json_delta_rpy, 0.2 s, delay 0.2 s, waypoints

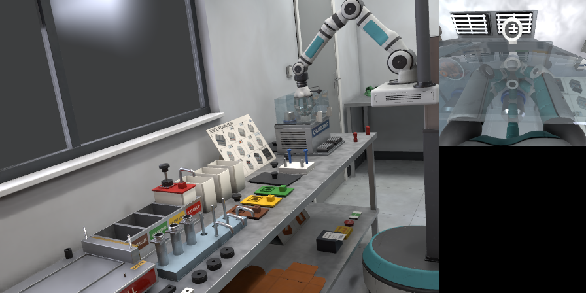R 587 -9 235, 0 -3 -100, 81 58 -2, 28, tips 0 -22 147, 21 -7 146, 13 18 147, -12 18 147, -21 -7 147. Base. Camera -328 2183 616, 56 -80 -21, -83 -54 -14

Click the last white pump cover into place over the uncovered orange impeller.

{"arm": {"position": {"x": 0.0, "y": 0.3, "z": 62.7}, "grip": 0.17, "index": {"index_x": -0.1, "index_y": 0.0, "index_z": 0.0}, "middle": {"middle_x": -0.2, "middle_y": -0.3, "middle_z": -0.2}, "ring": {"ring_x": 0.1, "ring_y": -0.1, "ring_z": 0.0}, "little": {"little_x": 0.2, "little_y": 0.1, "little_z": 0.0}}, "base": {"forward": 0.0, "left": 0.7, "turn_left": 0.0}}
